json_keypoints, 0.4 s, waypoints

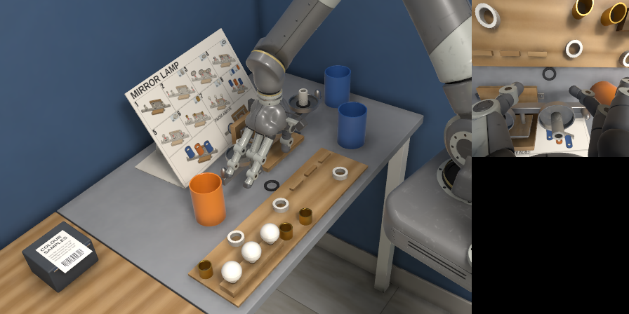R 544 85 101, 2 4 -100, -12 99 3, 88, tips 0 -65 176, 30 125 157, 0 47 177, -30 125 157. Base. Camera -240 796 948, 62 -48 -62, -66 -74 -9
{"arm": {"points": [541.2, 80.6, 220.5, 550.2, 31.0, 98.8, 537.2, 138.6, 102.3], "thumb": [0.0, -64.5, 175.9], "index": [30.3, 124.7, 157.0], "middle": [0.0, 47.2, 176.7], "ring": [-30.3, 124.6, 156.8]}, "base": [0.0, 0.0, 0.000]}

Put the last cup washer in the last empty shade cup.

{"arm": {"points": [539.7, 78.9, 192.4, 548.8, 43.4, 70.7, 538.7, 126.3, 74.5], "thumb": [0.0, -49.4, 176.1], "index": [30.3, 124.7, 156.4], "middle": [0.0, 36.1, 161.5], "ring": [-30.3, 123.9, 157.4]}, "base": [-0.1, 0.0, 0.000]}
